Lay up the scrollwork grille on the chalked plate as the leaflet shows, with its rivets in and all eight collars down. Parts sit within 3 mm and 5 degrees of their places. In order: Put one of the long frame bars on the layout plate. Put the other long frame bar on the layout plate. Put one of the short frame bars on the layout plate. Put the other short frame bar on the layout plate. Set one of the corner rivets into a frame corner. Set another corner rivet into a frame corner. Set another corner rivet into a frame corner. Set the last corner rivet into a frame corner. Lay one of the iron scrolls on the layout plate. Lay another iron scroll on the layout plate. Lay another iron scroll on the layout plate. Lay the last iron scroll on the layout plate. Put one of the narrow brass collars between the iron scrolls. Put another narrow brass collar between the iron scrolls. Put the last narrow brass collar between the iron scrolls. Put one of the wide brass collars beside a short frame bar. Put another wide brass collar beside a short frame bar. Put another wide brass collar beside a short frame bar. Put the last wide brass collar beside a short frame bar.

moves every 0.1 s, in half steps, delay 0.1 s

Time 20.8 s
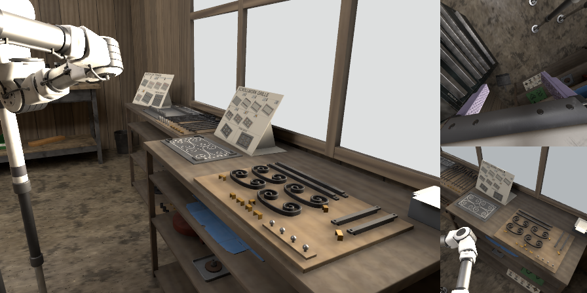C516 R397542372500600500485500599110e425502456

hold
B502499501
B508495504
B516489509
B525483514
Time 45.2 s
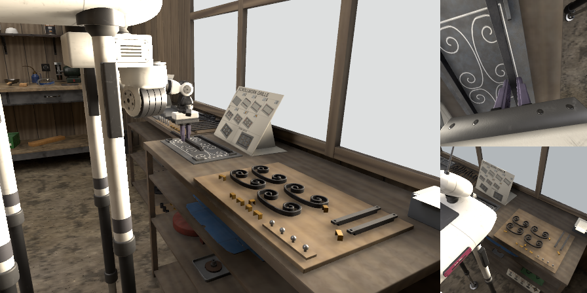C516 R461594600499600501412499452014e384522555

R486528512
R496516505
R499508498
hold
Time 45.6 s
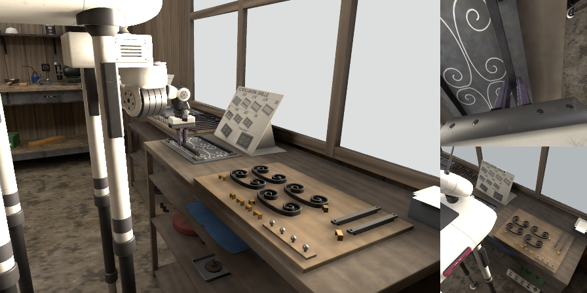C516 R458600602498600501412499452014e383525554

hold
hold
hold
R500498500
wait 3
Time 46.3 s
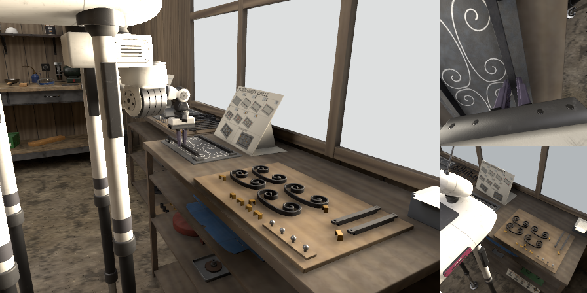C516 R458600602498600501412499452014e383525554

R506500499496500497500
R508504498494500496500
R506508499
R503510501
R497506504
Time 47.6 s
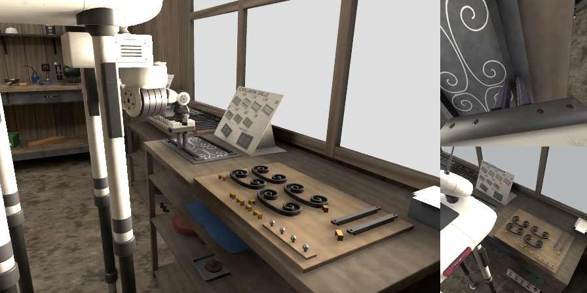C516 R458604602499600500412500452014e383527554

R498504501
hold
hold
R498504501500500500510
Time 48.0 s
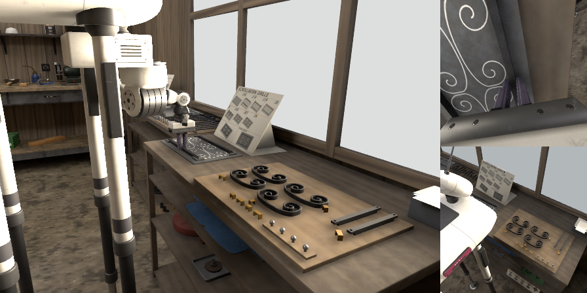C516 R458605602499600500412499452014e383527555

hold
hold
hold
hold
hold
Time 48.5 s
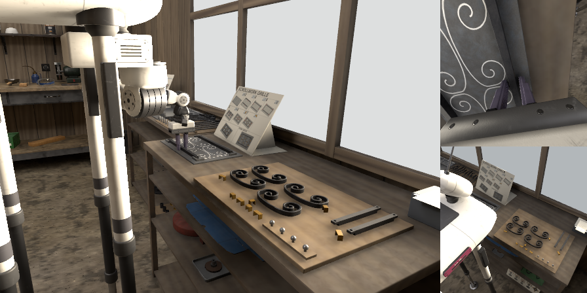C516 R458605602499600500412499452024e383528554

R500490500
R500478500
R501460497
R507450492500498500500
R524454472500494500500
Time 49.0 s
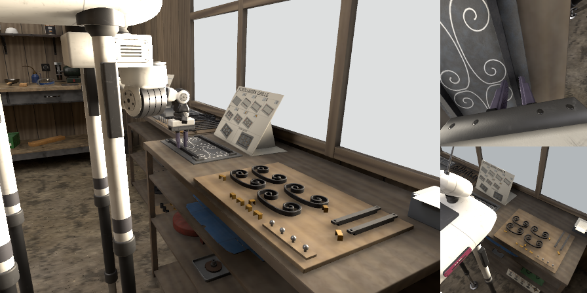C516 R458601602499600500412499452024e383525554

R541468449500490500500e510486506
R559482431500484500500e515492512
R570492421498480501500e524494521
R571498416498478501500
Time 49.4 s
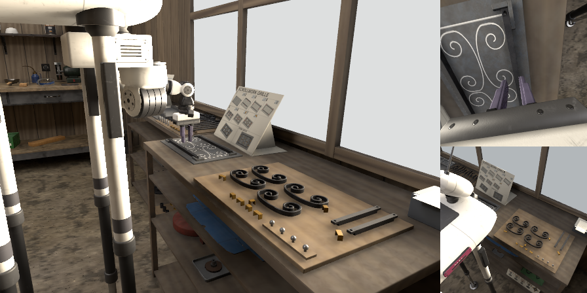C516 R466594592499600501416500446024e384521555

R571500416498478501500
R571500416500478500500
R571500416499476498500
R571500416499476498500
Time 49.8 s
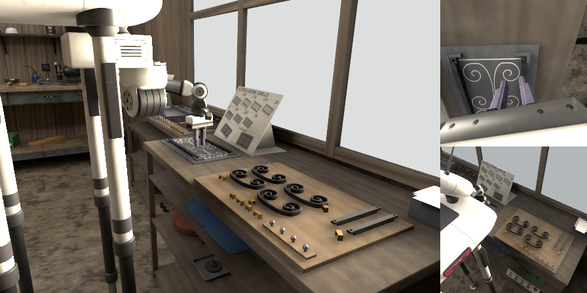C516 R481593575498600501426499433024e393520562

R571500416497478499500
R571498416498478501500
R571500416500476500500e589506537
R571500416500476500500
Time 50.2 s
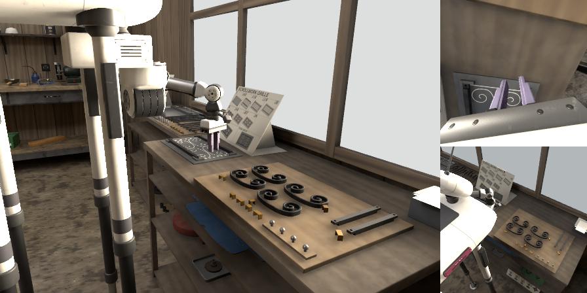C516 R496593557499600500438499422024e408519570

R571500416499478498500
R571500416500478500500
R571500416500476500500
R571500416498476501500
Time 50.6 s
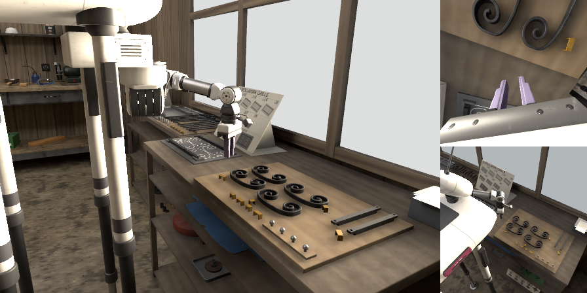C516 R512593539499600501451500413024e430520576

R570500417497476499500
R570500417499478498500
R572500418500478500500
R572500418500476500500
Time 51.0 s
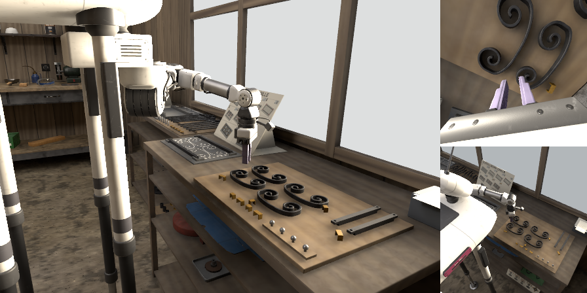C516 R527593522499600500467500406024e455521576

R571500416500476500500e615514466
R571500416500478500500e610514459
R571500416499478498500
R572500418501478497500
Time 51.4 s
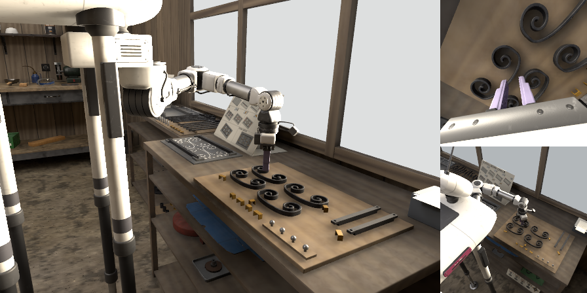C516 R542593504498600500483500401024e480522569

R572500418502478499500
R572500418500478500500
R572500418499476498500
R572500418499476498500
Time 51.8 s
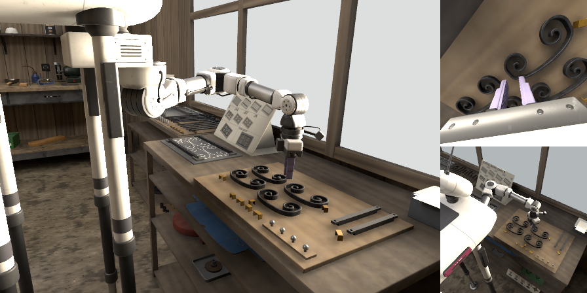C516 R557593486499600500500500400024e501523556

R572500418499478498500
R572500418500478500500
R572500418502478499500
R571500416501478497500
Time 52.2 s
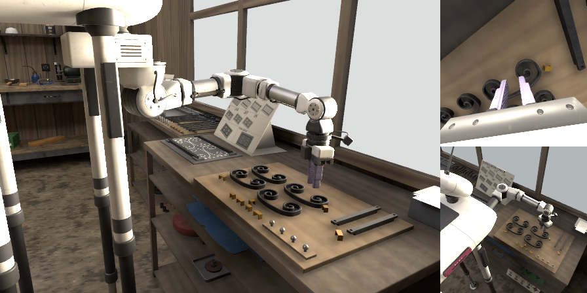C516 R572593469499600500517500401024e516524540

R574500417501478497500
R574500417499478498500
R573500420499478498500
R569500424501478497500
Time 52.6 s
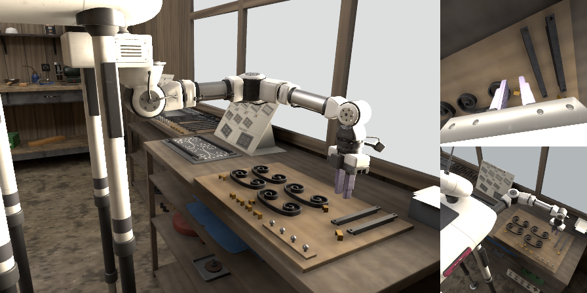C516 R587593451499600500533501405024e528526519

R564500431501482497500
R553502441501488497500
R542502456499494498500
R527504475499498498500
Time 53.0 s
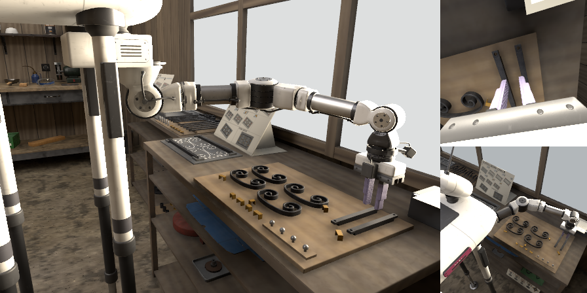C516 R600593436499600501545501411024e533528496

R512506489
R505506497
R502504499
hold
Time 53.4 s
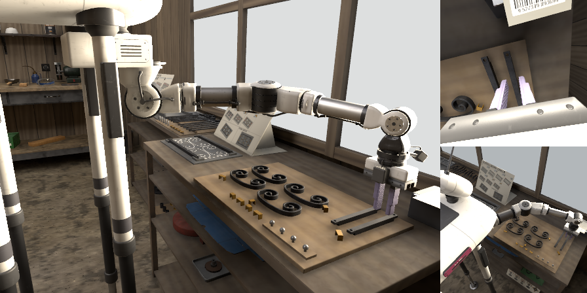C516 R604594432500600500546500411024e534530489

hold
hold
hold
R505504504
R510508506
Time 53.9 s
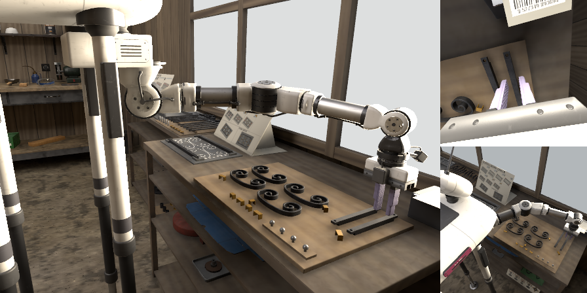C516 R604595432500600500546500411024e534530490

R511514508
R508520507500498500500
R505524506
R503526501
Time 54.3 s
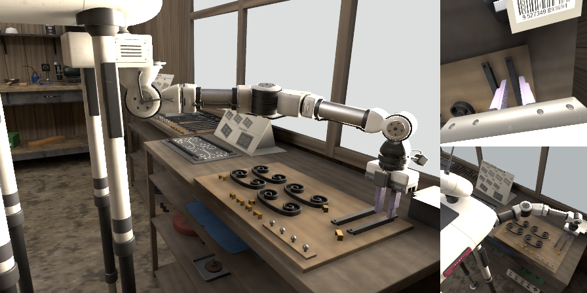C516 R606598434500600500546500411024e534531488

R502522499
R500516500
R500510500
R500506500
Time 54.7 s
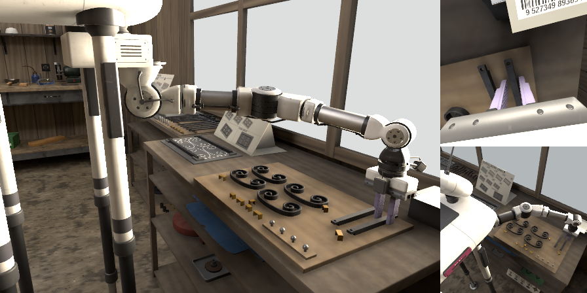C516 R606602434500600500546500411024e534534488

hold
hold
hold
R500500500500500500476
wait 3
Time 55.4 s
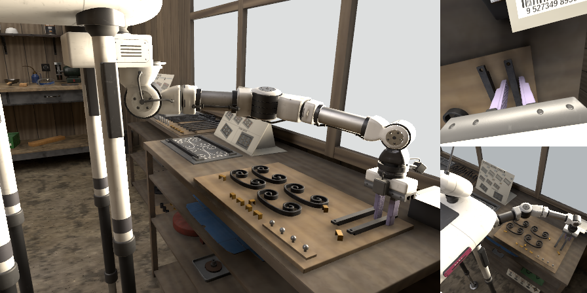C516 R606603434500600500546500411024e534534488

hold
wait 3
R500490500
R500478500
R496458505
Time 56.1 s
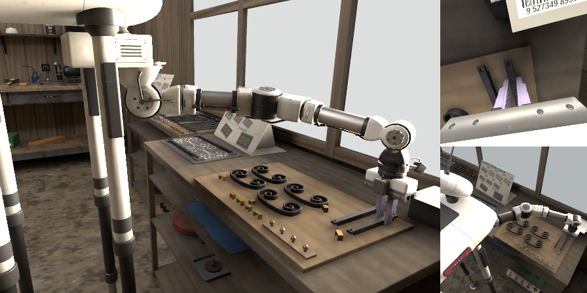C516 R606602434500600500546500411014e534534488

R489448514
R473452539
R454466564
R441482582499500503500
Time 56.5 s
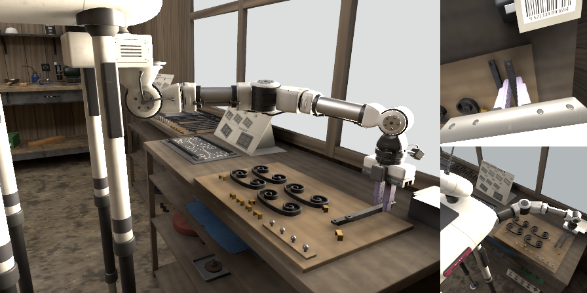C516 R603593437501600501546500411014e533529495

R435492588
R432496591
R432498591e456498611
R432500591e448496605
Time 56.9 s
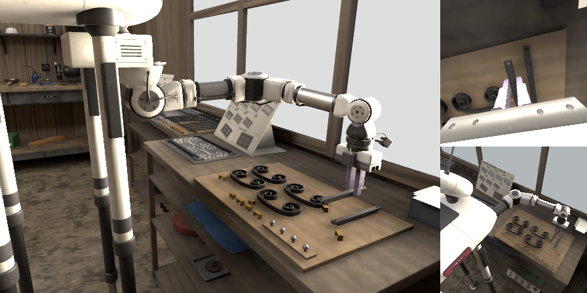C516 R591591455501600501546500411014e527524520

R432500591499498503500e446492595
R433498593e439494592
R435498592e436494585
R435500592
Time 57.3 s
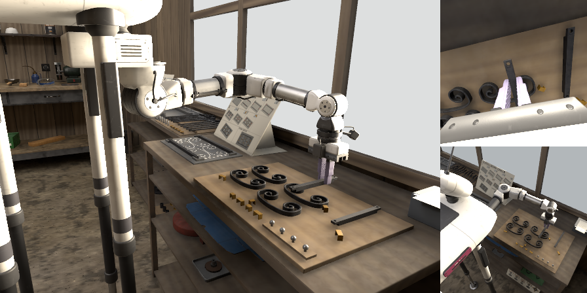C516 R577591474500600501547500412014e515523541

R432500591
R432498591
R434498590
R434500590
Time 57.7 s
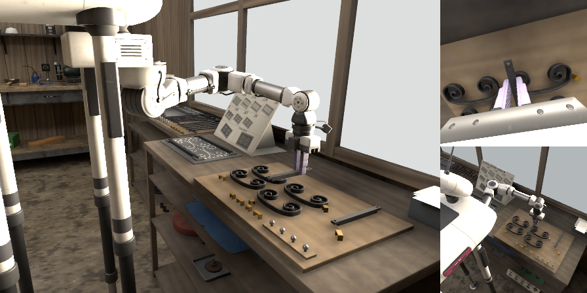C516 R563591494501600501547500412014e499521558

R434500590
R435498592
R437498591
R437498591e399502536
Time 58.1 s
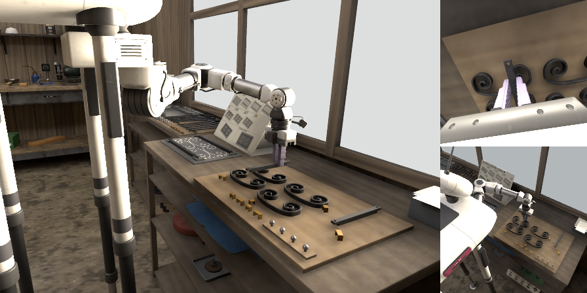C516 R550591513500600501547500412014e479520569

R436498589
R434500590
R434498590500498500500
R435498592
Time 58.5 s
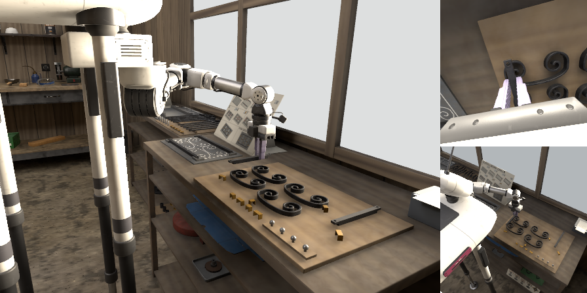C516 R536591532500600501547500412014e457520576

R437498591
R437500591
R437500591
R434498590
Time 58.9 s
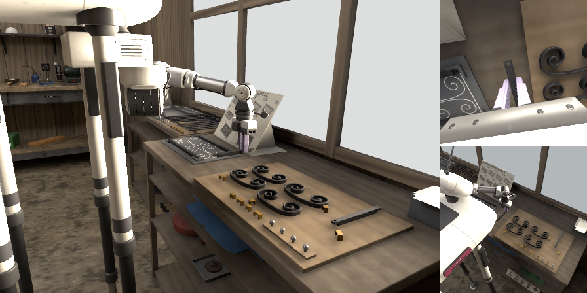C516 R522591551500600500548500412014e436519576

R436500589501498502500e421508487
R440508585e432510486
R446518575
R460528557
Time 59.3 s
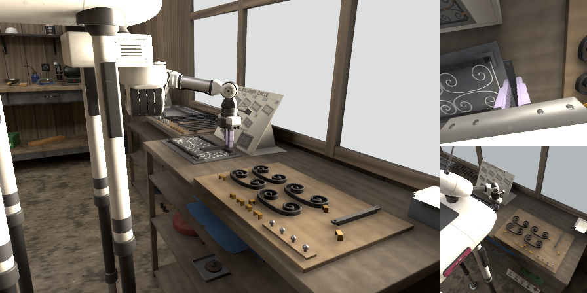C516 R509592570500600500548501412014e419520574

R475534535
R489530517
R496520506
R498510501
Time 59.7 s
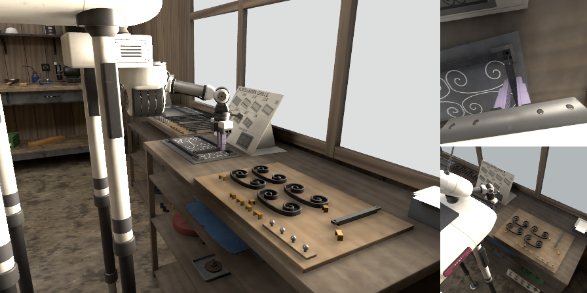C516 R503598579500600501548501412014e414523572

hold
R500500500
hold
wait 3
R503500501503500496500
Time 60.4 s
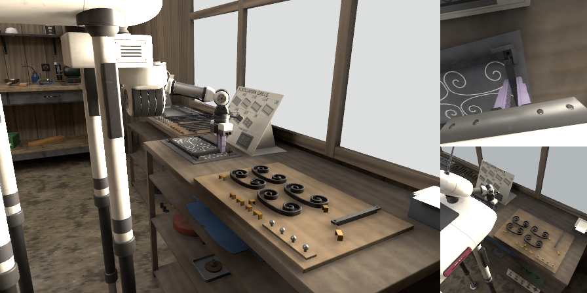C516 R503600579499600501548501413014e414524572

R505502502504500491500
R504504503504500491500
R500504500504500494500
R503504496501500497500
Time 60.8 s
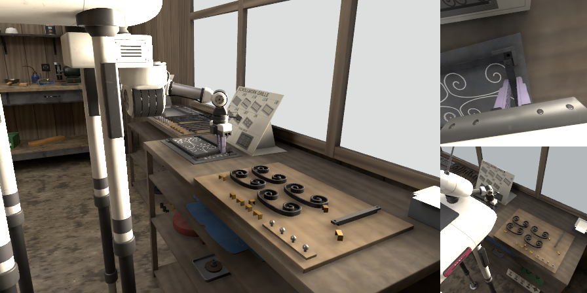C516 R504601579505600504549501413014e412525572

R504504494499498498500
R504506495501498497500
R501506497502498495500
R496504497502498495500
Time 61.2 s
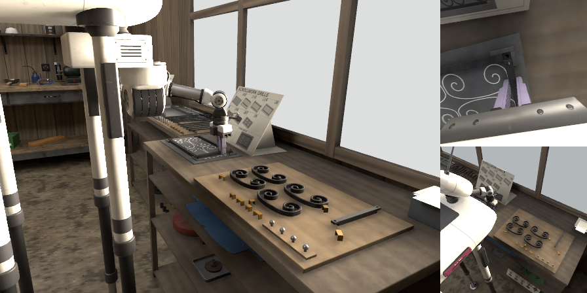C516 R504602579506600504548501412014e411526572

R492504497500496496500
R492506497498496501500
R496510497496498506500
R499510494496502506500
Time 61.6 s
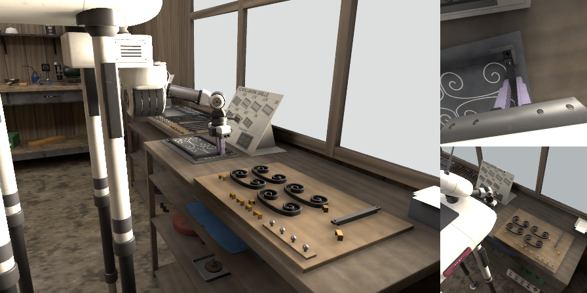C516 R503603579506600504549501413014e409527571

R501506493497504504500
R502506495499502503500
R501510497498502505500
R502508499495500507500
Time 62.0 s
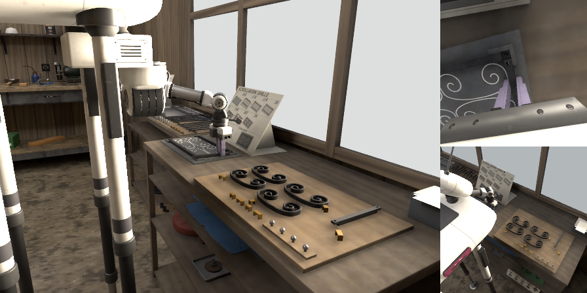C516 R503604579503600503548501412014e412527572

hold
R503508501496500505500
hold
hold
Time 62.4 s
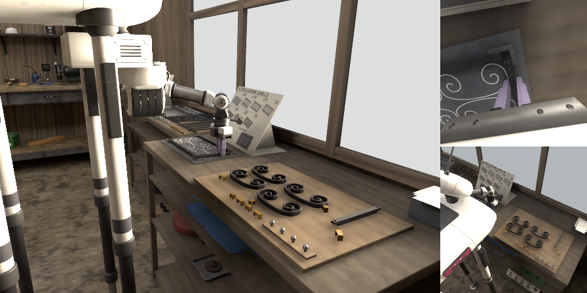C516 R503604579500600501548501412014e414526573

hold
R502500499
R502494499
R502484499
R500478500
